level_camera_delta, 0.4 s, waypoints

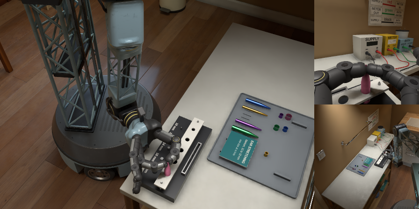R 25 776 467, 52 -7 -85, -85 3 -53, 0, tips 0 -12 158, 30 95 176, 0 9 160, -30 106 172. Base. Camera 881, 0 75 66, 100 0 0

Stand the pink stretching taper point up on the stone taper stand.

R500506500500500500500t500507495i500500500m500485490r500503498 B500500500
